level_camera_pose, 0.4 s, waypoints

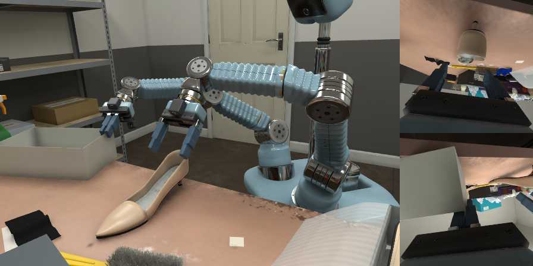R -297 273 856, -17 40 -90, 98 1 -18, 7. L -86 261 660, -39 69 -61, 84 0 -54, 82. Camera 370, -2 32 95, 100 5 0
R426568464483540410598501482007 L478565415461569439584500446082

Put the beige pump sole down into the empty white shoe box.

R429568464483540410598501482000 L477569413
